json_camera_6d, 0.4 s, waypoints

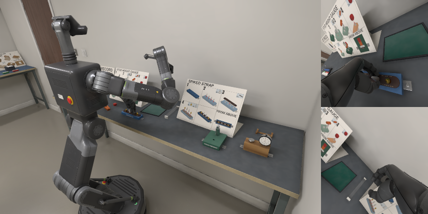R 32 -194 1249, 6 89 46, 36 -45 82, 24, tips 15 27 124, 24 66 125, 7 66 125, -10 40 66, -21 39 59. L -211 36 1407, 7 89 46, -2 46 -89, 14, tips 15 -33 125, 24 -60 126, 6 -62 126, -10 -40 66, -22 -39 59. Base. Camera 699, -7 -89 -45
{"right": {"position": [0.032, -0.194, 1.249], "rotation": [-0.931, -0.115, 0.347, 0.360, -0.446, 0.819], "gripper": 0.024, "thumb": [0.015, 0.027, 0.124], "index": [0.024, 0.066, 0.125], "middle": [0.007, 0.066, 0.125], "ring": [-0.010, 0.040, 0.066], "little": [-0.021, 0.039, 0.059]}, "left": {"position": [-0.211, 0.036, 1.407], "rotation": [0.997, -0.054, -0.048, -0.018, 0.458, -0.889], "gripper": 0.014, "thumb": [0.015, -0.033, 0.125], "index": [0.024, -0.060, 0.126], "middle": [0.006, -0.062, 0.126], "ring": [-0.010, -0.040, 0.066], "little": [-0.022, -0.039, 0.059]}, "base": [0.000, 0.000, 0.000]}

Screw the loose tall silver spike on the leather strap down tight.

{"right": {"position": [0.032, -0.194, 1.249], "rotation": [-0.927, -0.117, 0.356, 0.369, -0.451, 0.812], "gripper": 0.024, "thumb": [0.015, 0.027, 0.124], "index": [0.024, 0.066, 0.125], "middle": [0.007, 0.066, 0.125], "ring": [-0.010, 0.040, 0.066], "little": [-0.022, 0.039, 0.059]}, "left": {"position": [-0.211, 0.036, 1.407], "rotation": [0.997, -0.054, -0.049, -0.019, 0.458, -0.889], "gripper": 0.000, "thumb": [0.015, -0.037, 0.124], "index": [0.023, -0.055, 0.125], "middle": [0.006, -0.057, 0.125], "ring": [-0.010, -0.040, 0.066], "little": [-0.021, -0.039, 0.059]}, "base": [0.000, 0.001, 0.000]}
